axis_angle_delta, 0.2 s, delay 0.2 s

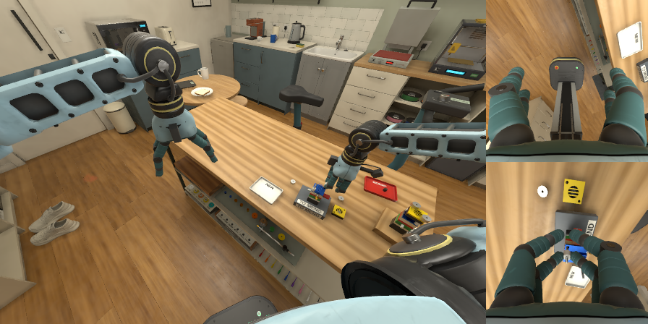R 347 -454 129, 4 -1 -100, -67 74 -3, 6, tips 19 -11 131, 19 11 131, -19 12 131, -19 -12 131. L 457 -2 312, 0 0 -100, 0 -100 0, 112, tips 19 66 131, 19 -66 131, -19 -66 131, -19 66 131. Base. Camera 129 -31 607, 66 -25 -71, -35 -94 0

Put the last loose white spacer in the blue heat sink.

right position: 0.1 0.0 -1.5; rotation: 0.18 0.98 0.03 1.7; gripper: 0.6; thumb: 0.0 0.0 0.0; index: 0.0 0.0 0.0; middle: 0.0 -0.5 -0.2; ring: 0.0 0.5 -0.1
left position: 0.0 0.0 0.0
base: 0.0 0.0 0.0
